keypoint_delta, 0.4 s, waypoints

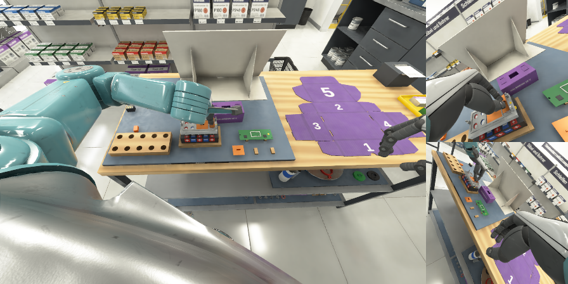R 375 267 147, 0 100 0, -45 0 89, 22, tips 15 28 124, 23 65 125, 6 65 125. L -7 368 346, 18 98 11, 16 8 -98, 0, tips 15 -39 125, 17 -52 125, 7 -44 67. Base. Camera 477, 0 82 57, 100 0 0

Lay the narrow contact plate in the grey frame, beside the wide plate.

R499500500499499504503499496t500500500i501500500m500499500 L500504500500500500500500500t501496499i501504499m500500500 B500500500
